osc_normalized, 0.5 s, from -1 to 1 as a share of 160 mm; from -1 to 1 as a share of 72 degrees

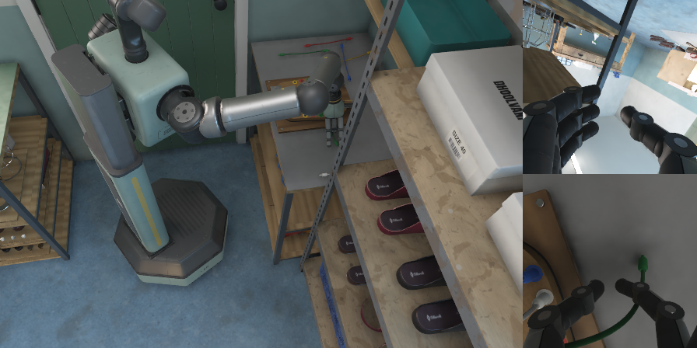R 616 -363 840, 10 -17 -98, -68 -73 6, 11, tips 0 -15 145, 23 102 129, 0 13 147, -23 103 129. L -80 305 564, -99 -9 -6, 11 -95 -30, 22, tips 0 21 145, 23 -19 147, 0 -19 147, -23 -19 147. Base. Camera -306 -934 2089, 38 39 -84, 76 -65 4

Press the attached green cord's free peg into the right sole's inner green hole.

[-0.194, 0.146, 0.067, 0.000, 0.000, 0.000, 0.82, 0.000, 0.000, 0.000, 0.000, 0.000, 0.000, 0.000, 0.000, 0.000, 0.000, 0.000, 0.000, 0.000, 0.000, 0.000, 0.000, 0.000, 0.000, 0.65, 0.000, 0.000, 0.000, 0.000, 0.000, 0.000, 0.000, 0.000, 0.000, 0.000, 0.000, 0.000, 0.000, 0.000, 0.000]
